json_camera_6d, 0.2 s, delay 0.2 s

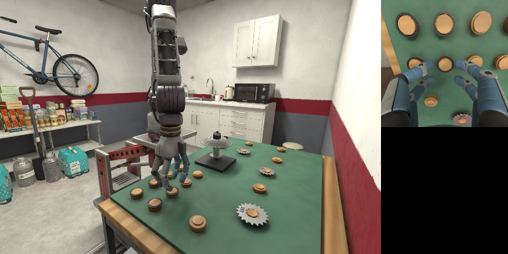R -58 167 535, -1 97 24, 61 -18 77, 39, tips 18 -28 147, 18 27 147, -18 27 147, -18 -27 147. Camera 359, 1 -97 -24
{"arm": {"position": [-0.058, 0.167, 0.535], "rotation": [-0.793, -0.148, 0.590, 0.609, -0.184, 0.772], "gripper": 0.039, "thumb": [0.018, -0.028, 0.147], "index": [0.018, 0.027, 0.147], "middle": [-0.018, 0.027, 0.147], "ring": [-0.018, -0.027, 0.147]}}

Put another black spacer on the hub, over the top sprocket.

{"arm": {"position": [-0.058, 0.194, 0.545], "rotation": [-0.793, -0.149, 0.590, 0.609, -0.185, 0.772], "gripper": 0.039, "thumb": [0.018, -0.028, 0.147], "index": [0.018, 0.027, 0.147], "middle": [-0.018, 0.027, 0.147], "ring": [-0.018, -0.027, 0.147]}}
